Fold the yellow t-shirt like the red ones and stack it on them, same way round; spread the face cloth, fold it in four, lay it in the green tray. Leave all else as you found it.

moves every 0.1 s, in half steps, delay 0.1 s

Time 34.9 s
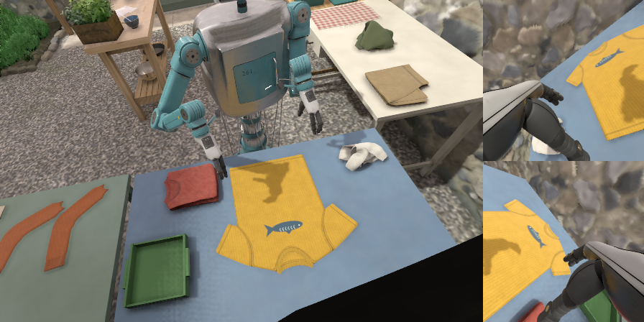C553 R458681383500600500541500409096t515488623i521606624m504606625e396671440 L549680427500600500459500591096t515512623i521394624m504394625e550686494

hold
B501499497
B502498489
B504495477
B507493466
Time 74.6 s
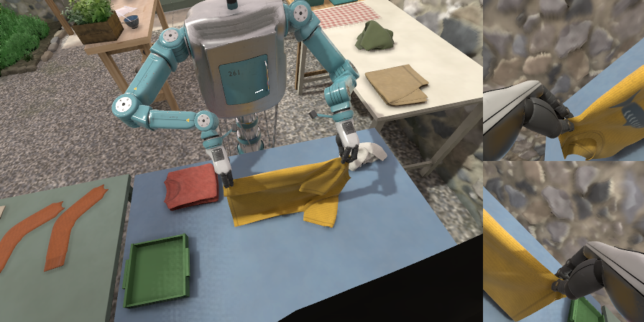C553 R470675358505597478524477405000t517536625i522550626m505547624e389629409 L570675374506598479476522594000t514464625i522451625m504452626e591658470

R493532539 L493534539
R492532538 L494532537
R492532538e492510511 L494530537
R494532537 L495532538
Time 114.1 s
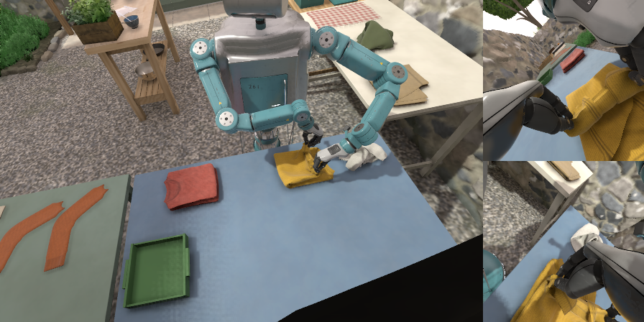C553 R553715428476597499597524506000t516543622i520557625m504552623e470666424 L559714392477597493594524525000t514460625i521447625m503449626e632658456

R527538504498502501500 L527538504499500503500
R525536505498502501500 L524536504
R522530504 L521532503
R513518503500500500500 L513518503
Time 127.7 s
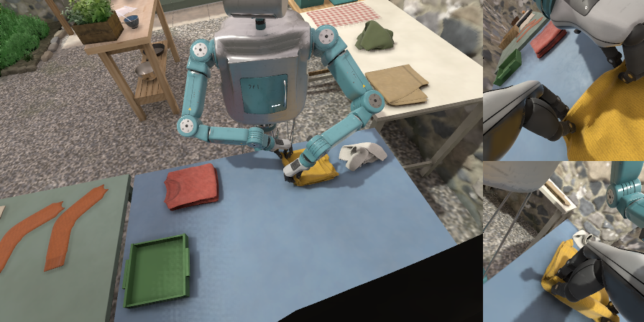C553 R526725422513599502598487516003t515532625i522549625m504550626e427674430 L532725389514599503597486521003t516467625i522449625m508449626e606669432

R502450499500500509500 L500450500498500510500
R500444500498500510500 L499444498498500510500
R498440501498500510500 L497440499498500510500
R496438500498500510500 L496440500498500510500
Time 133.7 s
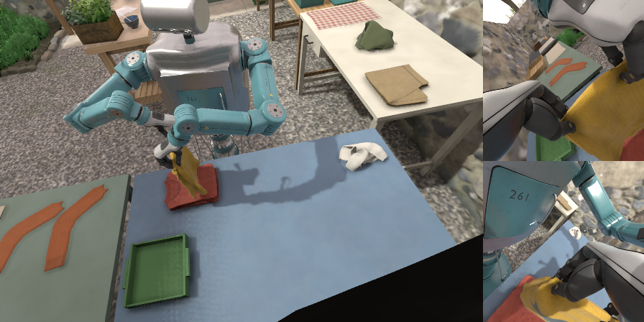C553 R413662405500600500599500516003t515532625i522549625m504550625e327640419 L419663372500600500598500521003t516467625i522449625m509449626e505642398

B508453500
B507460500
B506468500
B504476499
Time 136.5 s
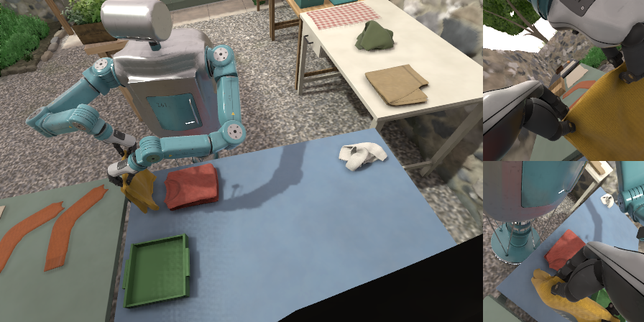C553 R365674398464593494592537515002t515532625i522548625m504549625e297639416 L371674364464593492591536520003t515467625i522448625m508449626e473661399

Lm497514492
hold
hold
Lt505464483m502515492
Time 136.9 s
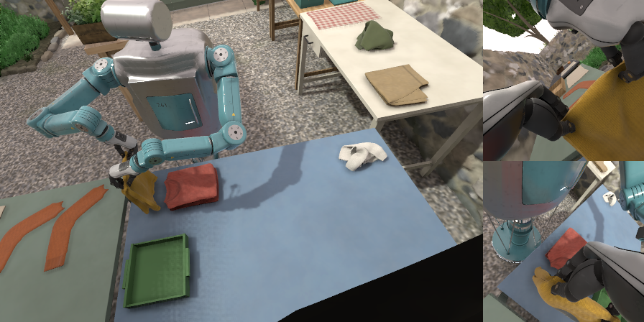C553 R365675398463593494592537515002t515532625i522548625m504549625e297639416 L371676364463593492591537519003t514467625i521448625m504448627e473662400

hold
Li497522489
hold
Li497523489
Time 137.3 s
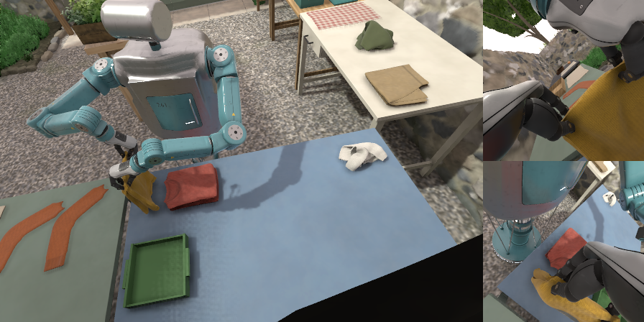C553 R365675398463593494592537515002t515532625i522548625m504549625e297639416 L371676364463593492591537519003t514467625i522448625m501450626e473662400

Lt505463483
hold
Li497523488
Lt505462483m504514493
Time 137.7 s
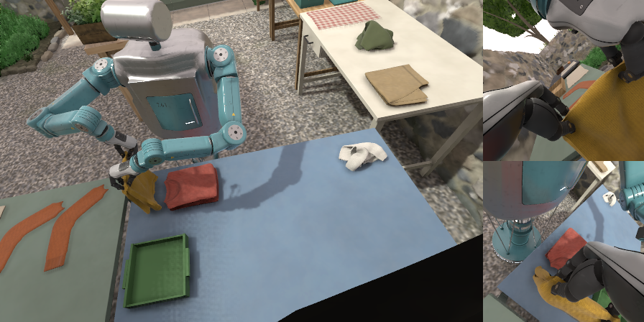C553 R365675398463593494592537515002t515532625i522548625m504549625e297639416 L371676364463593492591537519003t514467625i522448626m501450626e473662400

hold
hold
Li497523488
Lm503515491
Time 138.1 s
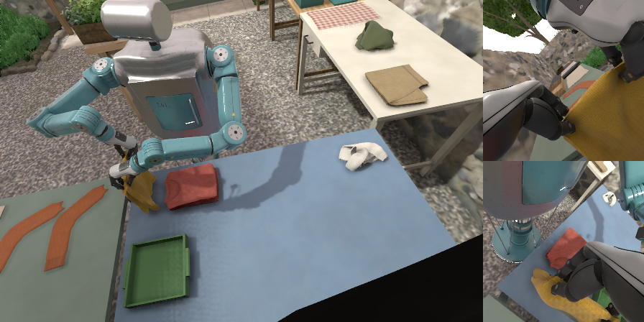C553 R365675398463593494592537515002t515532625i522548625m504549625e297639416 L371676364463593492591537519003t514467625i521449626m502450627e473662400

hold
hold
hold
hold
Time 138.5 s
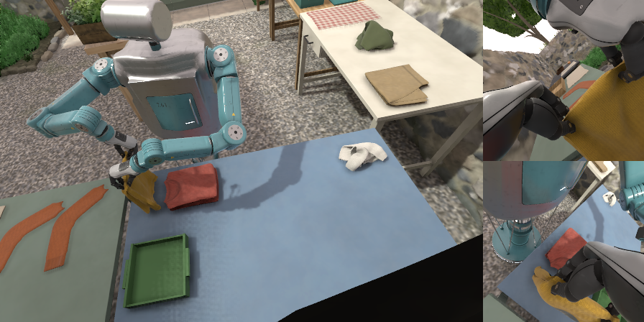C553 R365675398463593494592537515002t515532625i522548625m504549625e297639416 L371676364463593492591537519003t515467625i522449626m503450627e473662400

hold
hold
R516506505 L515504504
R531512509 L532510506
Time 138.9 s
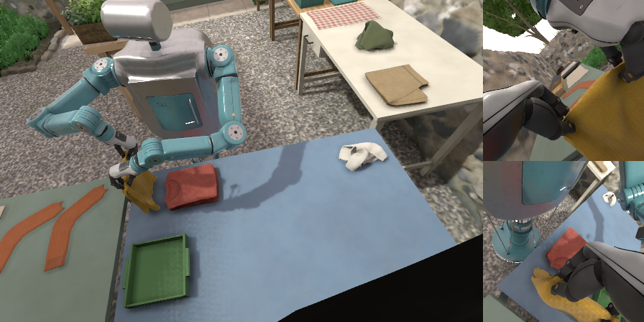C553 R365675398463593494592537515002t515532625i522548625m504549625e297639416 L371676364463593492591537519003t515467625i522449626m503450627e473662400

R547510510 L547510508
R554506509 L554506509
R556504510 L556506510
R556504510 L556506510
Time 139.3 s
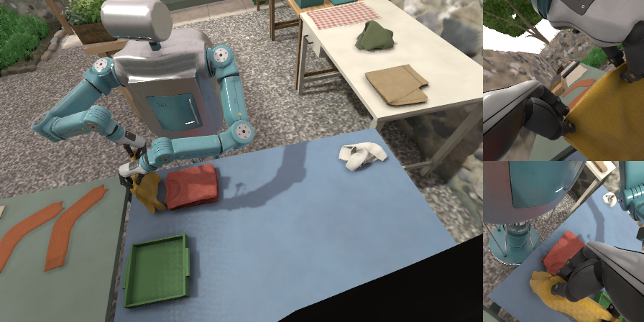C553 R374677400463593494592538515002t515532625i522548625m504549625e304641411 L380677366463593492591538520003t515467625i522449626m503450627e481664402

R556506510 L558506509
R556510510 L556510510
R556516510 L554516509
R554522509e546506479 L554522509
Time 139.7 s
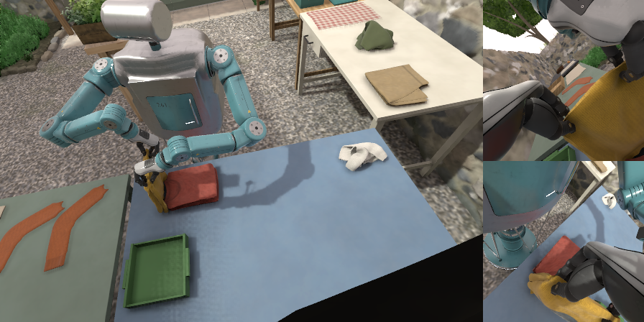C553 R387679402463593494591538515002t515532625i522548625m504549625e314642404 L393679368463593492591538520003t515467625i522449626m503450627e493666406

R552528510 L551528508
R549532509 L549534509
R549538509 L549536509
R548540507 L548540507
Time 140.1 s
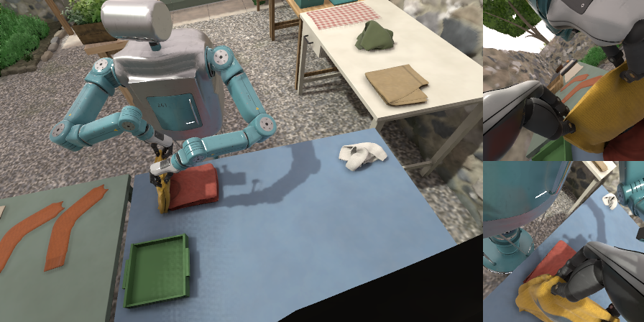C553 R398685403463593494591538515002t515532625i522548625m504549625e325645401 L404685370463593492591538520003t515467625i522449626m503450627e502668413

R547544508 L547544508
R542542508 L542542508
R526526507 L527526504e520498517
R508508503 L509510500
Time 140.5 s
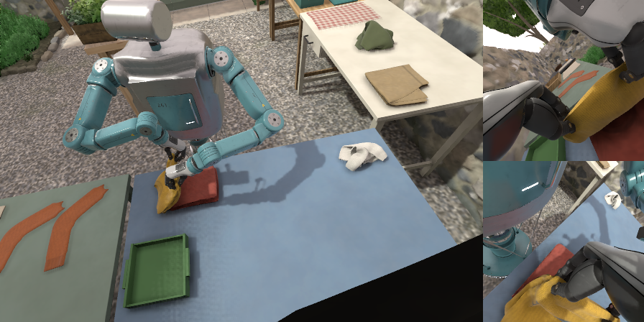C553 R408694405463593494591538515002t515532625i522548625m504549625e334650399 L414694371463593492591538519003t515467625i522449626m503450627e510670420

hold
hold
hold
hold
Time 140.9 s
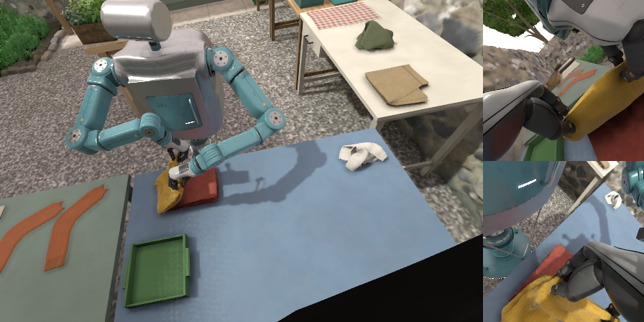C553 R409695405463593494592537515002t515532625i522548625m504549625e335651400 L415695371463593492591538519003t515467625i522449626m503450627e511669421

R500500500
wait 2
R521516503499500503500 L520514504
R541532506 L542530508499500503500
R551538508500500504500 L552538510498500505500
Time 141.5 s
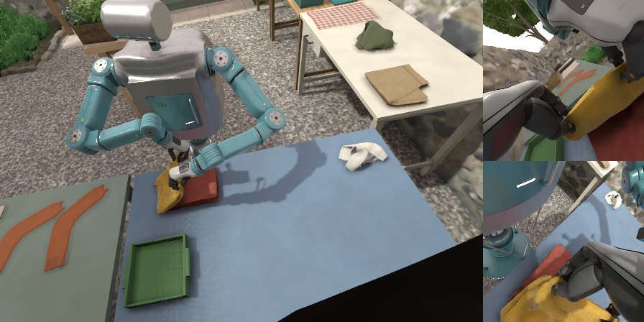C553 R410696405463593494591538515002t515532625i522548625m504549625e336651399 L416696372463593492591537519003t515467625i522449626m503450627e512670422

R548538507498500505500 L549540509498500505500
R547538508497500504500 L546540506500500504500
R545538509499500503500 L544540507500500504500
R541538506497500504500 L541536506500500504500
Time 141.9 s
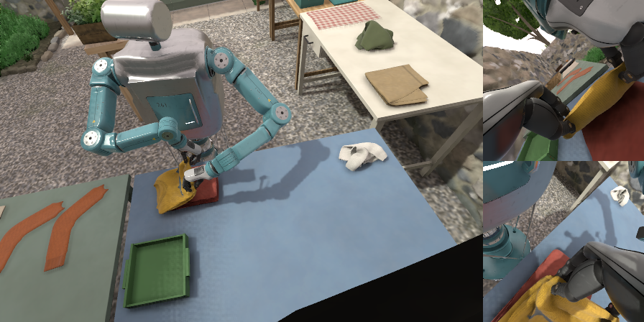C553 R421704407459591493590541514002t515532625i522548625m504549625e348655400 L427705373460591491589541519003t515467625i522449626m503450627e518671430

R538536505497500504500 L539536507500500504500
R535532507500500504500 L535534507500500504500
R532530506500500504500 L534530505498500505500
R529526504497500504500 L529526504
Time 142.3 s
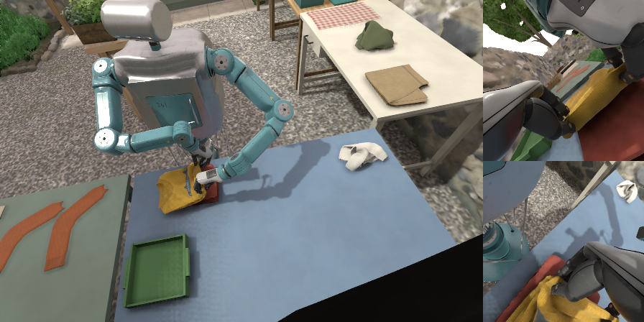C553 R430713409456589493588545514002t515531625i522548625m504549625e360659402 L436713375456589491587545519003t515467625i522449626m503450627e521673438

R524522504497500504500 L524522504499500503500
R518516504 L519518502
R513512503 L513514503
R507506501 L505508502
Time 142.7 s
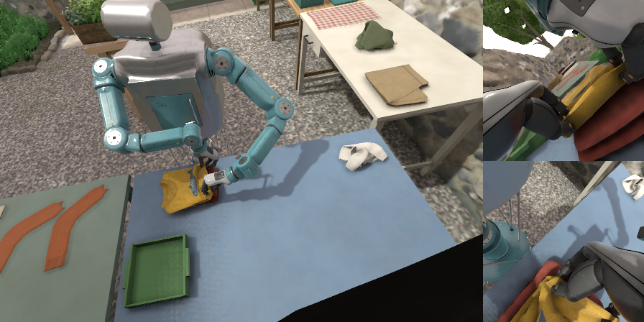C553 R435717409454588492587547514002t515531625i522548625m504549625e366660404 L441717376454588490587547518003t515467625i522449626m503450627e522674441

hold
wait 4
R502500499
hold
hold
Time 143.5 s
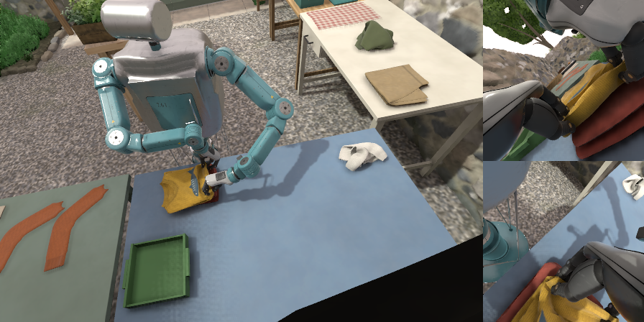C553 R435718409454588492587547514002t515531625i522548625m504549625e366660404 L441718376455589490587546519003t515467625i522449626m503450627e522674441

hold
R501500502 L503500501
R504500507502498499500 L506500504
R505502511 L508502507499500503500
R507502510 L507504510
R506502508e508510507 L506504508500500500500
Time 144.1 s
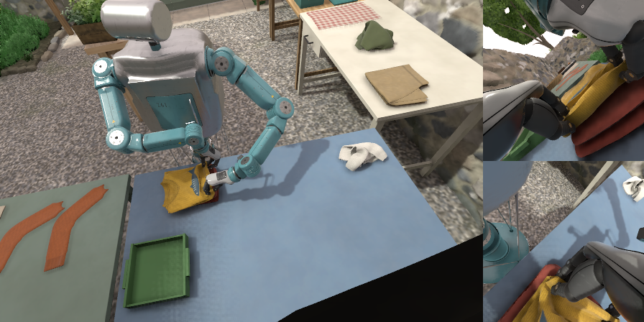C553 R436718411454589492587546515002t515531625i522548625m504549625e367660405 L442718377454588490586547518003t515467625i522449626m503450627e522674443

R503502505 L504502504
hold
R500500500
hold
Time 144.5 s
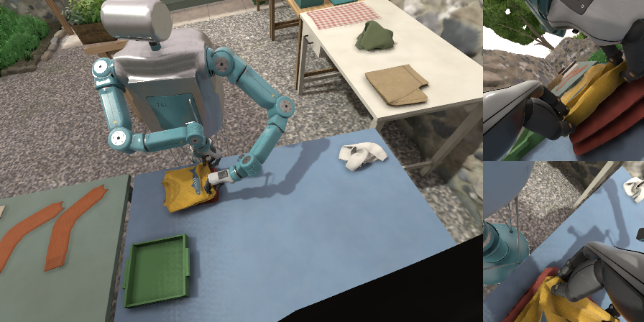C553 R437718411454589492587546515002t515531625i522548625m504549625e367662405 L443718378454588490586547518003t515467625i522449626m503450627e523674443

hold
R500500500500502500500i496478488 L499502503501500497500i497523489m502515492
R500500500501502497500t503528490i498488494m501496497 L499502503502500495500t503473490i498513494m501506495
R499500498502502495500t501506497i500509501m500512500 L498502501502500495500t501495497i499492500m500488500
R499500498501500493500t500491500i500520501m500521501 L498500501503500492500t500510500i500481500m501482499
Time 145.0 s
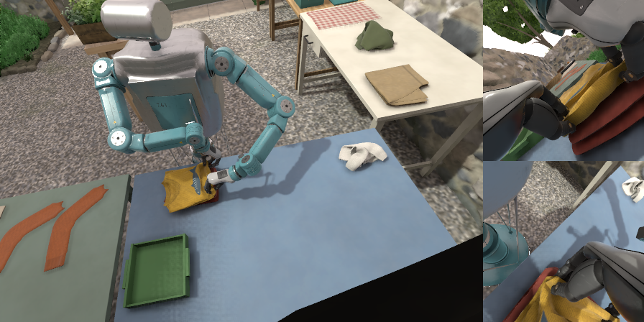C553 R437718411455589493588545514003t515532625i523549625m504551625e367662405 L443718378456589491587545519004t515467625i521448626m503448627e523674443

R500498500501500488500t500487500i498522500m500518500 L498498501504500489500t500514500i500481500m501484499
R500498500502500486500t500485500i498519498m501515499 L499496498503500487500t500516500i500483499m501485498
R498498501504500485500t500494499i499508499m500506499 L499496498504500485500t500506499i500494499m500493499
R500498500503500483500t500499500i500502500m500502500 L500496500504500482500t500501500m500497500e507478479
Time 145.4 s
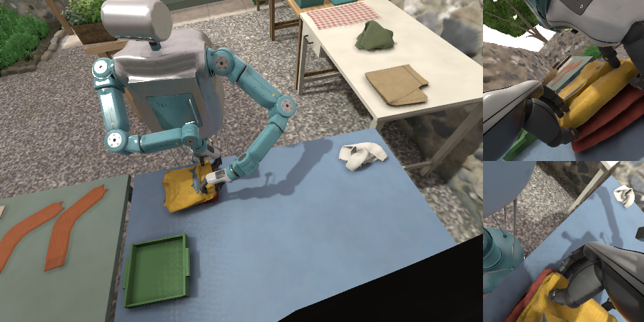C553 R437718411463593494592537515037t515520624i521573625m504572625e362663405 L443718378463593493591537520037t515480624i521427625m504428625e524672441

R500496500502500481500 L500496500504500480500
R500496500504500482500i500499500 L500496500503500483500i500501500
R500498500504500482500t500501500i500499500 L500498500504500482500t500499500
R502498499503500483500 L502496499504500482500
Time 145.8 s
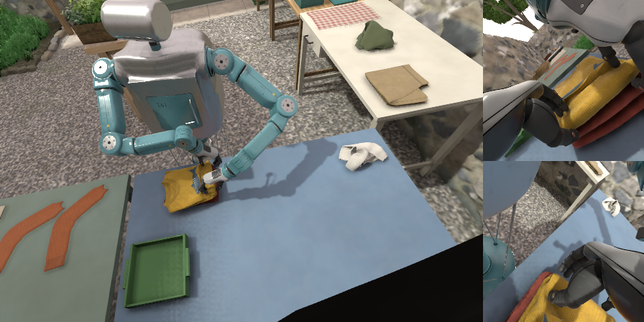C553 R438717412476597497596524515037t515521625i521573625m504573625e356666406 L444718378476597495595524521037t515479625i521427625m504428625e525668436

R504498500503500483500 L504496500504500485500
R510498502502500486500 L510498502502500486500
R515498504501500488500 L515498504503500487500
R520500504502500490500 L520498504502500490500
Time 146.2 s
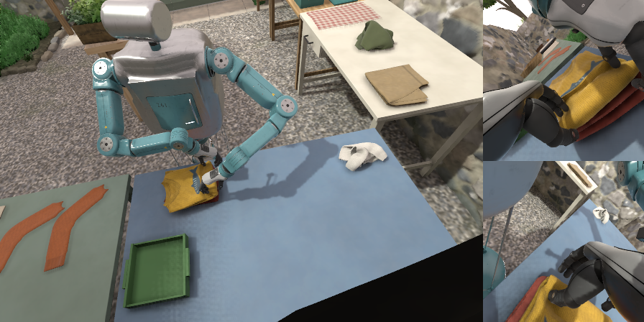C553 R440717412487599498598513516037t515521624i521572625m504572625e351669407 L445717378488599497597512521036t515479625i521427625m504427625e524666433

R524500504503500492500 L524500504501500493500
R527500504502500495500 L526500503502500495500
R528500506500500496500 L527500504503500496500
R527498504500500496500 L529498504502500495500
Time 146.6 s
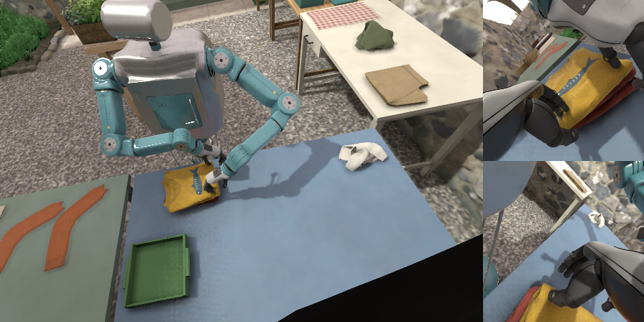C553 R445717413493600499598507516037t515521624i521572625m504572625e353670408 L451717379493600499597507521036t515479625i521427625m504427625e526664434

R527492504500500496500 L530492505
R527484504502500495500 L527484504500500496500
R524470504501500493500 L522470504501500493500
R519454502500500491500e507474483 L517454503503500492500
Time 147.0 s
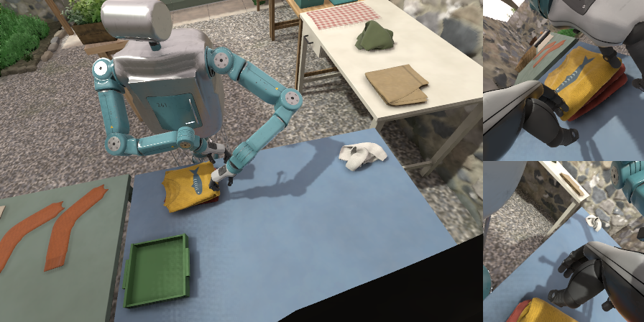C553 R451714414496600500599504516037t515521624i521572625m504572625e358670409 L457715380497600499598503521036t515479625i521427625m504427625e529660436

R514442502e506454472 L514442502
R510440502e510446470 L512440501
R508460503e506464481 L507460501
hold
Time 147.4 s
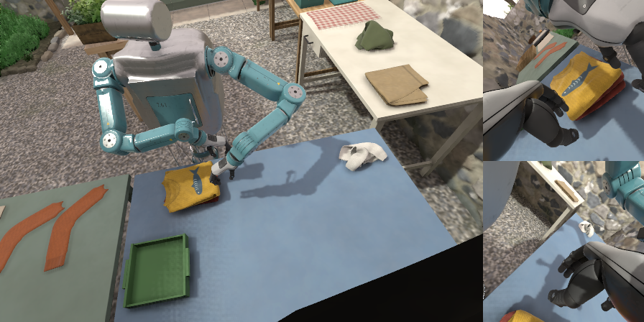C553 R454702414499600500599501516037t515521624i521572625m504572625e360660403 L460702381500600500598500521036t515479625i521427625m504427625e532654436

hold
hold
hold
B500501500
B500504501
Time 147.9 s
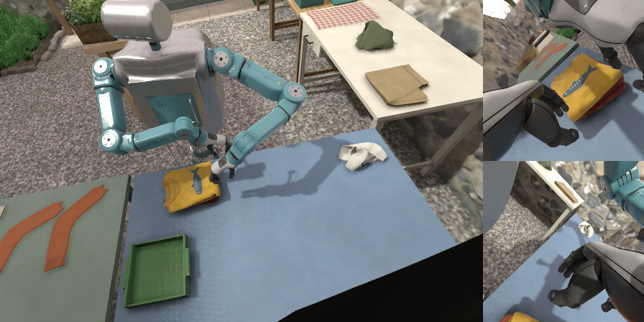C553 R454702414500600500599500516037t515521624i521572625m504572625e360660403 L460702381500600500598500521036t515479625i521427625m504427625e532654435

R500500500 B499510502
B499518504
B499525506
B498532508
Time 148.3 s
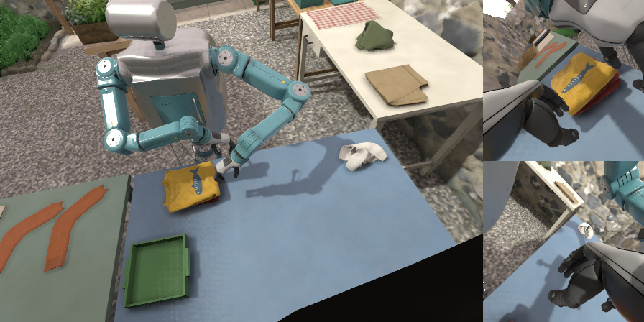C553 R460702415500600500599500517037t515521624i521572625m504572625e365660403 L466702381500600500598500522036t515479625i521427625m504427625e537654436

B498538510
B497544511
B497550512
B497554513
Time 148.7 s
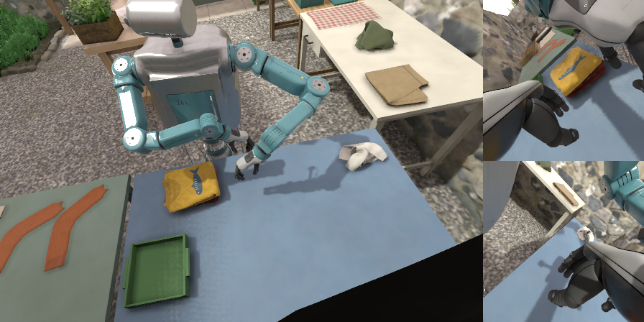C553 R481702417500600500598500520037t515521624i521572625m504572625e384660402 L488702384500600500597500525036t515479625i521427625m504427625e555654441

B496558514
B496562515
B496565516
B496567516
